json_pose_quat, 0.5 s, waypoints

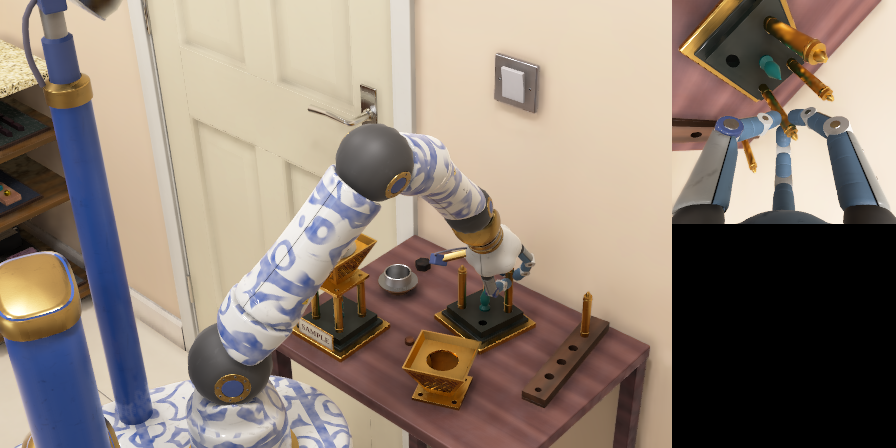R 595 186 110, 48 29 -83, 67 49 56, 10, tips 0 -12 145, 13 7 145, -12 6 146. Camera -175 -1080 1171, 29 79 -54, 92 -38 -5
{"arm": {"position": [0.595, 0.186, 0.110], "rotation": [0.151, 0.439, 0.849, 0.250], "gripper": 0.010, "thumb": [0.000, -0.012, 0.145], "index": [0.013, 0.007, 0.145], "middle": [-0.012, 0.006, 0.146]}}

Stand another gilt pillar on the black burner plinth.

{"arm": {"position": [0.595, 0.186, 0.100], "rotation": [0.151, 0.440, 0.849, 0.251], "gripper": 0.000, "thumb": [0.000, -0.008, 0.143], "index": [0.002, 0.004, 0.140], "middle": [-0.001, 0.004, 0.141]}}
